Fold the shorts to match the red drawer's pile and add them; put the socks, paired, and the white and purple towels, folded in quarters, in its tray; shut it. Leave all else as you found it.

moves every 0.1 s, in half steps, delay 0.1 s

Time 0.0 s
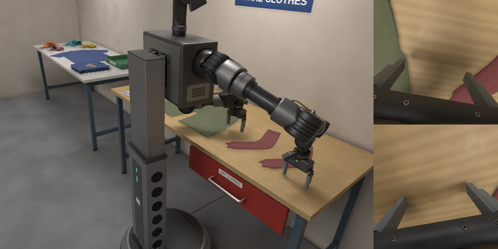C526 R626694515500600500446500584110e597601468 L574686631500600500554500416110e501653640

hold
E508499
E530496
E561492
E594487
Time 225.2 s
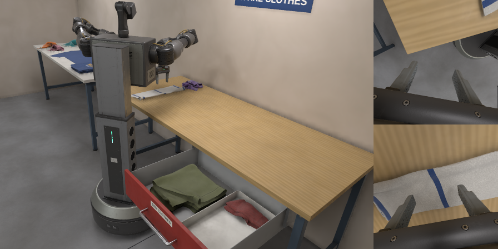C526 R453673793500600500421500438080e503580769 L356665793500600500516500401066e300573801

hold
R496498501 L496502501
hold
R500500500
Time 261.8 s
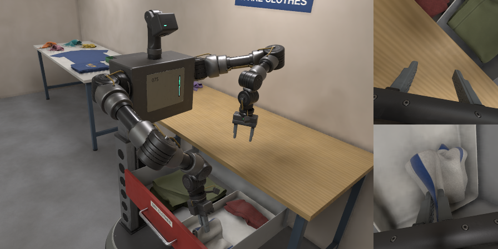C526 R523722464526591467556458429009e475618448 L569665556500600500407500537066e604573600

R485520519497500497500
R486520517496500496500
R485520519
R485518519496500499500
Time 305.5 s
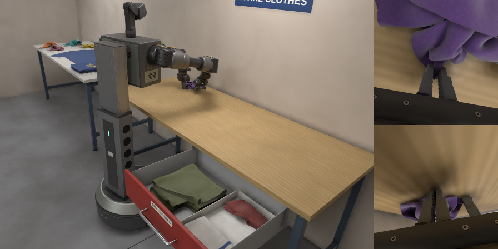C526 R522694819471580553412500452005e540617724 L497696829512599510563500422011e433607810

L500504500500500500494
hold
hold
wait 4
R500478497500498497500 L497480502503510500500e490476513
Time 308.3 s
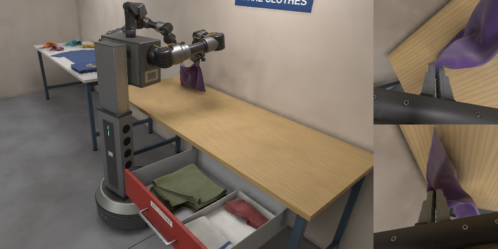C526 R521639808506583555427541445004e546577716 L485638833538586533487540409005e404562827

R492444483505496484500 L485442496518524497500
R491444482504498482500 L482444496516526498500e457462500
R490442483504498482500 L482444496516526498500
R490442483504498482500e482446493 L479444496518524497500
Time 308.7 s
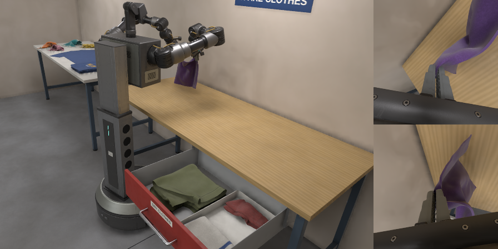C526 R520627804515580558434552446004e544568715 L482626833546581536473551419005e396555827

R490446483504498485500e478440491 L481448494515524496500
R493464488503498490500e484456492 L489466496509516498500
L496488498
hold
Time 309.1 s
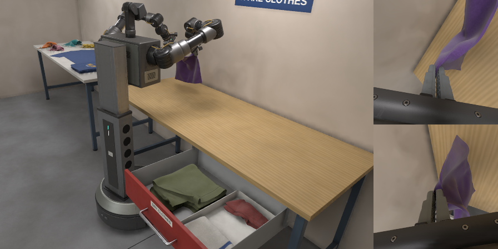C526 R517617802521577560440559446004e541558713 L478618832552577536463558427005e387549827

hold
hold
hold
R496498501 L496498498
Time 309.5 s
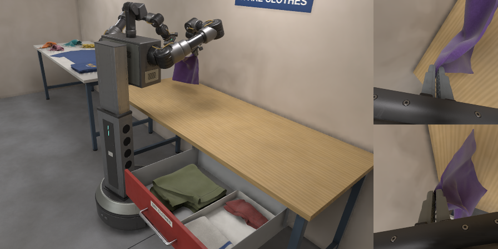C526 R518618802520577560439558446004e541558713 L479618832552578536463558427005e387549827

R496498501 L497498500
hold
hold
hold
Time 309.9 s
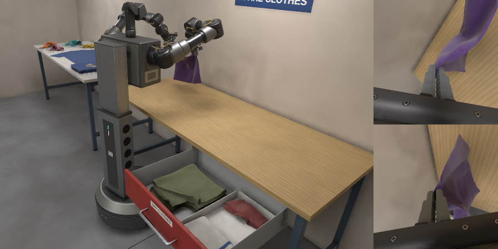C526 R518618802521577560439558446004e540557713 L479618832552577536463558427005e387549827

L499498498
hold
hold
hold
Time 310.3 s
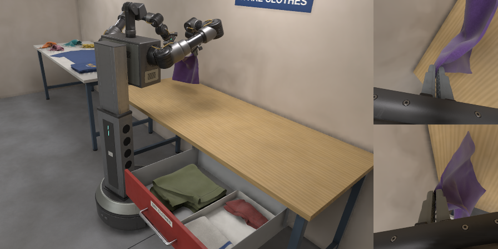C526 R517618802521577560440558446004e540557713 L478618832552577536463558427005e387549827

hold
hold
hold
hold
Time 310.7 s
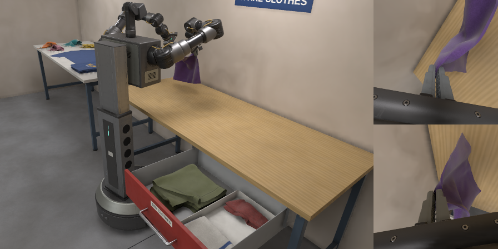C526 R518618802521577560439558446004e540557713 L479618832552577536463558427005e387549827

hold
hold
hold
hold
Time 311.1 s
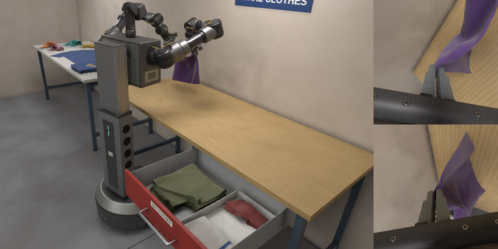C526 R518618802521577560439558446004e540557713 L479618832552577536463558427005e387549827

hold
hold
hold
hold
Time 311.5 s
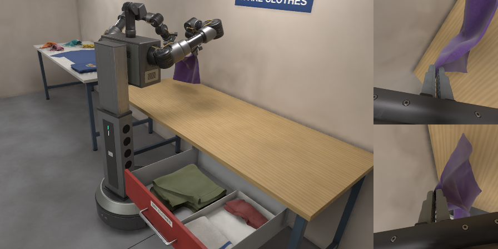C526 R518618802521577560439558446004e540557713 L479618832552577536463558427005e387549827

hold
hold
hold
hold
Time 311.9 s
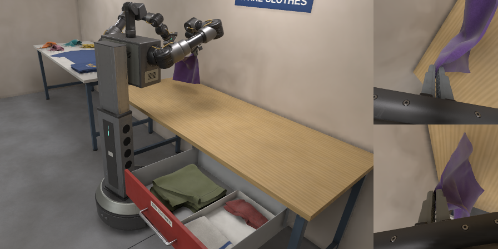C526 R518618802521577560439558446004e540557713 L479618832552577536463558427005e387549827

hold
hold
hold
hold
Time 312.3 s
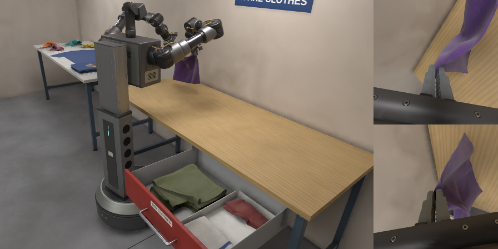C526 R518618802521577560439558446004e540557713 L479618832552577536463558427005e387549827

hold
hold
hold
hold
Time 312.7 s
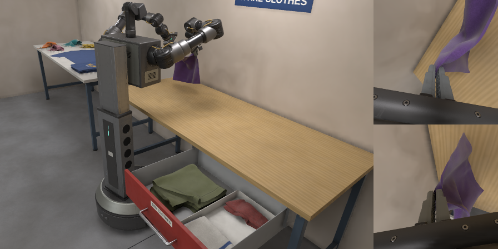C526 R518618802521577560439558446004e540557713 L479618832552577536463558427005e387549827

R528512514498504501500 L520512520
R555522526499510506500 L537524539500498503500
R567532532499512508500 L545532546498498504500
R561534527499512508500 L543532540497498502500
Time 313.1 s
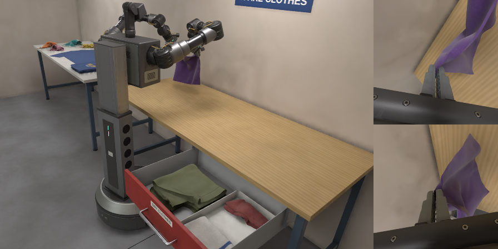C526 R524620805521578559436556448004e542560714 L483621837551578536463557427005e390552828

R547530519498510507500 L532530529498496501500
R534528512500512507500 L521530522498496501500
R522528506500512507500 L512528513498498501500e525514496
R517532500499512508500 L508532507497498502500
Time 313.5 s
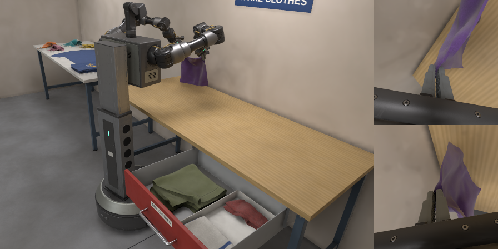C526 R534628809521580556428552453004e543566715 L490627843549580535464555424005e397558828

R509532496499508506500 L503532500
R500534490500506503500 L497534492
R488534484501504502500 L489534486
R482534479502504503500 L483534480
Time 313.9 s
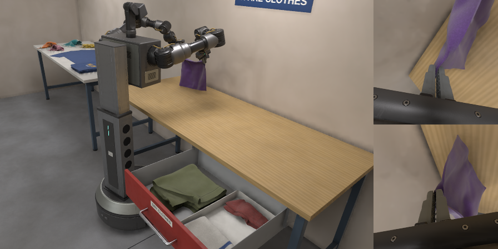C526 R535635808521581554424549457004e545571715 L490634842548581535464554424005e399561829

R479536476e510514490 L479536476
R479536476501504502500 L479538473
R481538474501506504500 L479538473498500501500
R479538473501506504500 L479538473498498501500
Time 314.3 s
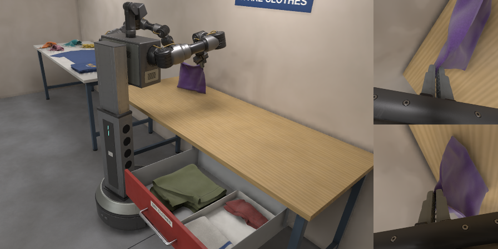C526 R531642803522581555422548460004e546574714 L486642837548581535465554424005e398564831

R477538470501506504500 L477538470
R475538466501506504500 L476538465500498500500
R473538465501506504500 L473538465499498498500e502512503
R472538463502506506500 L472538463497498500500
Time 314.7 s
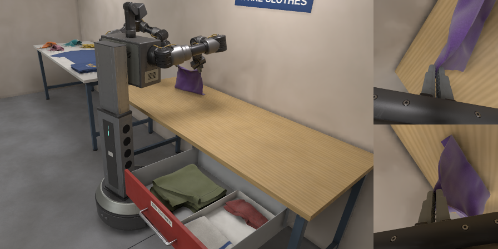C526 R526650797521581555419546464004e548579713 L481650831547581535466554423005e398568832

R472540463502506506500 L472538463
R472538463501508504500 L472538463497498500500
R472536463501508504500 L472538463
R472536463501506504500e499516506 L472538463
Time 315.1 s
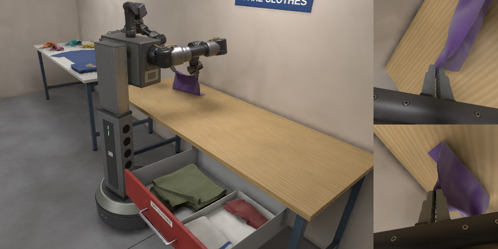C526 R520658789521581555416543469004e549584712 L475658823547581535468553421005e399572832

R472538463499506506500e500516503 L471538462498498501500
R471538462498506507500e498518507 L471538462494498502500
R471538462498506507500e497520510 L471538462494498502500
R472538463498506507500e497522510 L472538463494498502500
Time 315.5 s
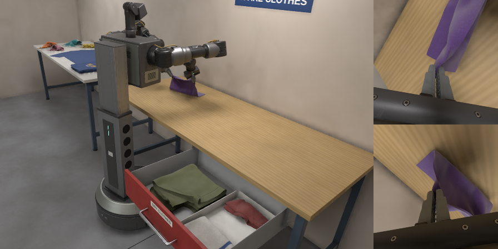C526 R514666781520582553412540472004e549588713 L469666816546582533468550420005e402576832

R472536463496506508500e498524507 L472536463494498502500
R471538462496506508500e496526508 L471538462492498503500
R472534463496506508500e496520511 L472534463494500505500
R472536463496506508500e496522511 L472536463494500505500
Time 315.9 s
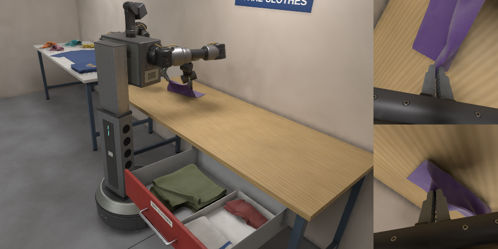C526 R508674774518584551409534475004e548592715 L463674808545584530468547417005e405581832

R472534463496506508500e496524511 L473534465494498502500
R475530467498504507500e496520508 L475532467494498502500
R475530467495504506500 L475532467494498505500
R475530467493504508500 L473530465493498508500
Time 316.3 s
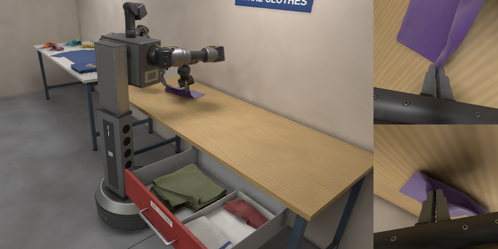C526 R503681767515586548407529478004e547597717 L458681801543586527468543415005e409586830

R475530466490504507500e486506518 L475528466492498509500
R476528468490506507500e485490526 L476528468492500509500
R477526470489506506500e483494528 L477528470492500509500
R475526471489504506500e487508520 L475526471492498509500
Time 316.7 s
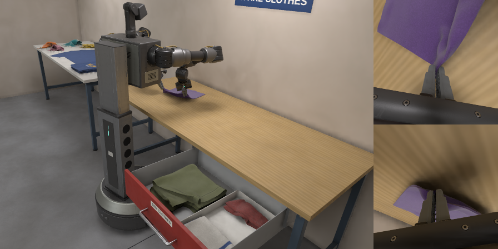C526 R498687760513590543405523480004e545598721 L453687794537590523466536413005e413590828

R479524473490504507500 L479522473492498509500
R483520478490504507500 L485520476492500509500
R486518481489504506500 L487518480493500508500
R486516485490502503500 L488516484494500509500
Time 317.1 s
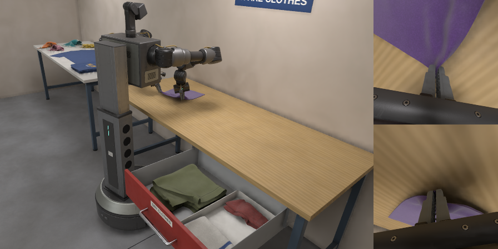C526 R494691755509593536403517481004e543600723 L449691789532593519465530411005e415594827

R489514486490504503500 L488514487494500509500
R490512487491504504500 L490514487494502509500
R493510490491504504500 L493510488494502509500
R494510492492502503500 L496508491494502509500e506496495
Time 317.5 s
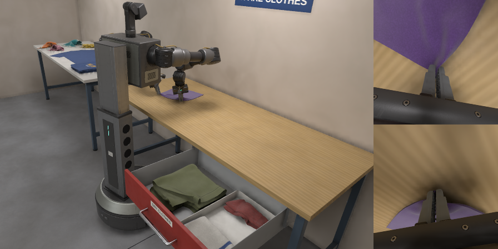C526 R491694752508595529402513483004e541602725 L447695786526595515463524410004e415596827

R496506495494502502500 L496504495e506494498
Le502498499
hold
hold
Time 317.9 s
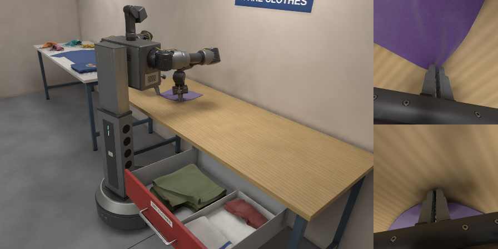C526 R491696751507596525402511484004e541603726 L446695785523596513462522410005e416596826

hold
hold
R500502500 L500504500
R503502500 L500504500
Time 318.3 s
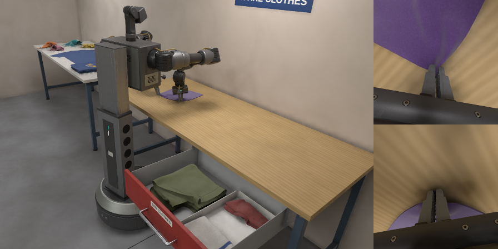C526 R491695751507596525402511483004e541602726 L446695785523596513462522410005e416596826

R503502500 L500504500
hold
hold
hold
R499500498500500500507 L500500500501500502510
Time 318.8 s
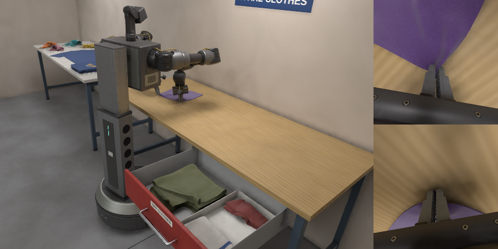C526 R491696751507596525402511484004e541603726 L446696785523596513462522410004e416596826

R499500496500500500518 L497500500501500502518
R501500494 L496502501
R501500494500500500511 L496502501500500500516
R501500494 L492500499
